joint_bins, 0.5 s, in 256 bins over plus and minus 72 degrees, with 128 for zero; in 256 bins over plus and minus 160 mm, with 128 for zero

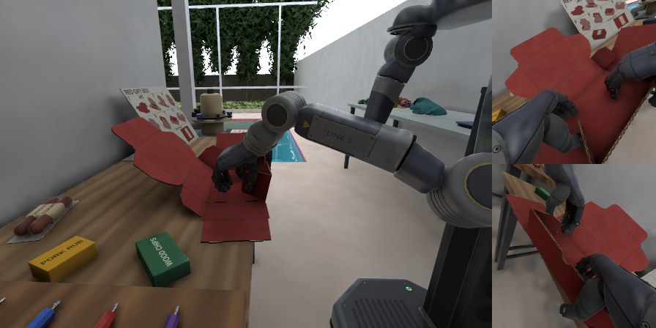R joints 3 22 -19 90 19 -67 -16, 547 -53 792, 12 7 -99, 84 53 13, 63, tips 15 7 125, 21 85 125, 5 87 125, -12 80 122, -28 81 110. L joints 33 42 -57 83 42 -63 13, 581 90 821, -3 -26 -96, -95 29 -5, 36, tips 14 -21 124, 21 -73 125, 4 -73 126, -12 -73 122, -28 -75 109. Torso joints 526. Base. Camera 521 658 1064, 7 -95 -32, -100 -7 -1

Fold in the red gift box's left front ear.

128 128 128 128 128 128 128 163 128 128 128 128 128 128 128 128 128 128 128 128 128 128 128 117 136 125 124 129 117 129 97 128 128 129 128 128 128 128 128 128 128 128 128 128 128 128 128 128 128 128
